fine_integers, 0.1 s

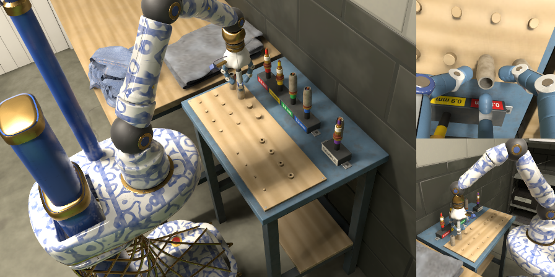R 476 196 70, 0 0 -100, 38 92 0, 35, tips 0 -26 147, 23 13 146, -22 13 146. Base. Camera 1 -877 1101, 19 65 -74, 89 -43 -14
47566,19594,7012,-6106,-30787,-19,3529,0,-2571,14660,2254,1293,14628,-2186,1262,14598,0,0,0

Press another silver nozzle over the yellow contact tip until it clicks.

47573,19605,5286,-6132,-30802,-12,3553,0,-2528,14649,2260,1305,14623,-2186,1272,14604,3,4,2
